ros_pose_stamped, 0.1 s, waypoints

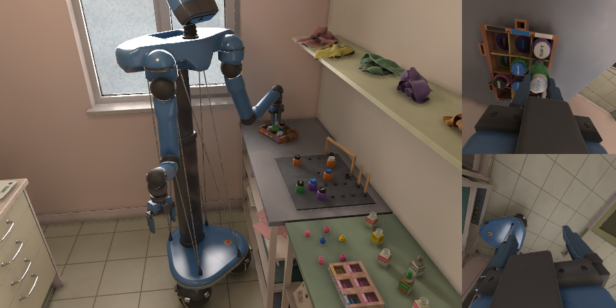R 336 -470 992, 5 -5 -100, 0 -100 5, 94. L 50 665 989, 0 0 -100, -28 -96 0, 35. Base. Camera 1309 -1026 1947, -61 61 -50, 71 70 -2
right_pose: {position: {x: 0.3358, y: -0.4702, z: 0.9921}, orientation: {x: 0.999, y: 0.000, z: 0.026, w: 0.024}}
right_gripper: {position: 0.0940}
left_pose: {position: {x: 0.0499, y: 0.6649, z: 0.9885}, orientation: {x: -0.990, y: 0.139, z: 0.000, w: 0.000}}
left_gripper: {position: 0.0350}
base: {forward: 0.0000, left: 0.0000, turn_left: 0.000}

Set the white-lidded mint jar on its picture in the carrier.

right_pose: {position: {x: 0.3365, y: -0.4704, z: 0.9921}, orientation: {x: 0.999, y: 0.000, z: 0.023, w: 0.022}}
left_pose: {position: {x: 0.0498, y: 0.6653, z: 0.9705}, orientation: {x: -0.990, y: 0.139, z: 0.002, w: 0.006}}
left_gripper: {position: 0.0000}
base: {forward: -0.0002, left: 0.0001, turn_left: 0.000}
